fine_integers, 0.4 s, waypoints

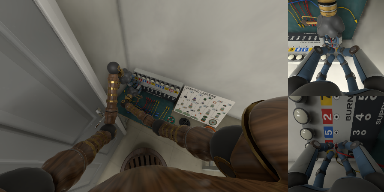R 829 -85 161, 81 -59 0, 42 57 -71, 27, tips 0 -23 179, 23 0 179, 0 23 179, -23 0 179. L 755 2 300, 40 -30 -87, -7 93 -36, 19, tips 0 19 179, 19 0 179, 0 -20 179, -19 0 178. Base. Head -10 54. Camera 109 -13 946, 57 -11 -82, -18 -98 0
82883,-8527,16147,-1301,16806,-10968,2662,0,-2339,17907,2291,-9,17868,-37,2283,17921,-2304,-40,17920,75535,161,29961,-1977,26996,-4800,1915,0,1906,17897,1926,-12,17881,-12,-1968,17873,-1940,-7,17846,0,0,0,-1827,9484

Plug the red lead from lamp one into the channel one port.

80000,-6433,17708,-1284,16792,-10979,2631,0,-2349,17905,2298,31,17937,-37,2267,17922,-2294,-39,17922,75499,177,29987,-1977,26995,-4801,1898,0,1902,17900,1913,-2,17883,-13,-1955,17875,-1925,-8,17847,19,-16,-3,-1824,9468
